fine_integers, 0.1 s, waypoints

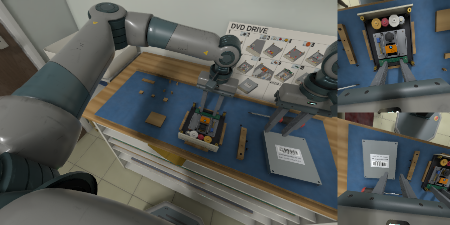R 516 -196 95, 0 0 -100, -7 100 0, 42. L 563 33 40, 0 0 -100, 2 100 0, 43. Camera 126 29 511, 59 25 -77, 39 -92 0
51625,-19597,9456,1053,-31365,35,4168,56287,3314,3999,315,31405,7,4267

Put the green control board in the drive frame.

51433,-20898,9355,1073,-31374,30,168,56278,3286,3999,318,31425,-32,5268
